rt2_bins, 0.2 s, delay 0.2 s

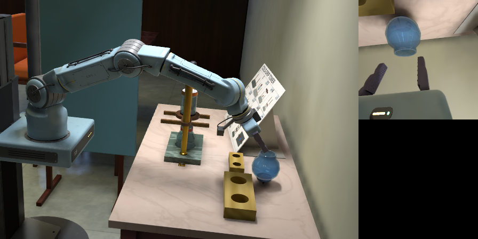R 826 -149 148, 58 13 -81, -22 98 1, 71. Camera 670 -1548 702, -7 94 -35, 99 10 7

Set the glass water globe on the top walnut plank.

0 129 128 128 128 128 128 2
